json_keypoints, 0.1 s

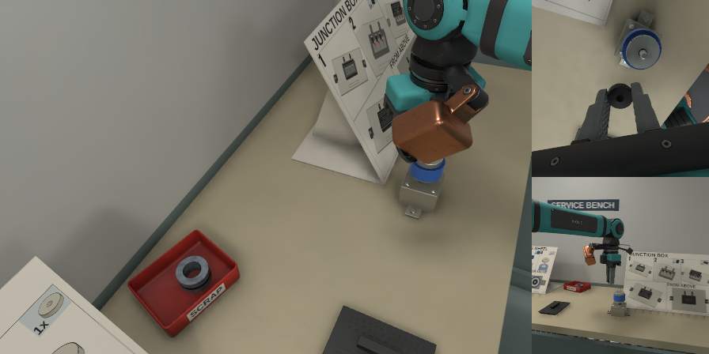R 427 -328 148, 0 1 -100, -91 -41 -1, 26. Camera 470 150 566, 28 -65 -71, -95 -29 -11
{"arm": {"points": [426.2, -329.4, 268.3, 447.5, -319.0, 148.5, 405.8, -337.7, 148.2]}}

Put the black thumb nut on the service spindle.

{"arm": {"points": [408.9, -365.6, 261.0, 425.2, -358.8, 140.9, 391.6, -372.5, 141.1]}}
